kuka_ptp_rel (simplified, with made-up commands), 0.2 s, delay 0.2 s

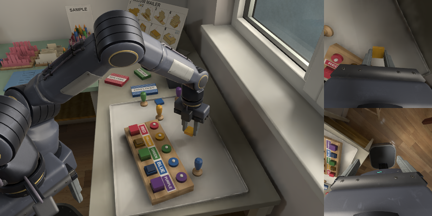R joints -58 35 -19 92 -5 68 43, 373 56 251, 0 0 -100, 0 -100 0, 110. L joints 13 47 -64 90 41 51 14, 334 576 55, 0 1 -100, 99 12 0, 32. Torso joints 484. Base. Camera 680 20 688, -50 59 -63, 77 64 -2

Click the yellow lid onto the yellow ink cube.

L: PTP_REL {A1 -4.79, A2 -5.45, A3 -1.11, A4 8.67, A5 -3.85, A6 -5.17, A7 -6.62}
L: GRIP(21.1)
